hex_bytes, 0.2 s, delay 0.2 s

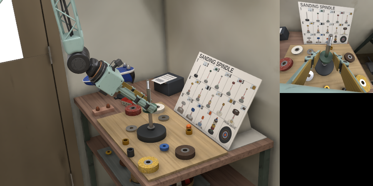R -22 698 1451, 71 68 17, 24 -1 -97, 57. Camera 858, -3 41 91, 100 8 0

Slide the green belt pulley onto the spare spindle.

7128068E9800800800B0A
